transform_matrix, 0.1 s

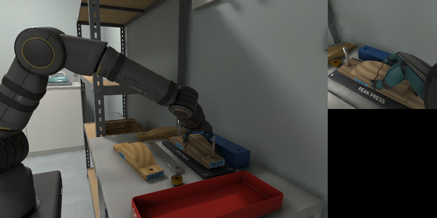R 581 -5 882, 0 57 -82, 100 0 0, 50, tips 12 9 105, 18 70 106, 3 71 105. Base. Camera 229 -571 1118, 39 90 -20, 92 -40 1
matrix: 0.002 1.000 -0.004 0.581 0.822 0.001 0.570 -0.005 0.570 -0.004 -0.822 0.882; gripper: 0.050; thumb: 0.012 0.009 0.105; index: 0.018 0.070 0.106; middle: 0.003 0.071 0.105
base: 0.000 0.000 0.000

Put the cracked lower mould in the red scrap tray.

matrix: 0.001 1.000 -0.003 0.580 0.822 0.001 0.569 -0.005 0.569 -0.003 -0.822 0.909; gripper: 0.035; thumb: 0.016 0.048 0.093; index: 0.017 0.044 0.100; middle: 0.003 0.056 0.102
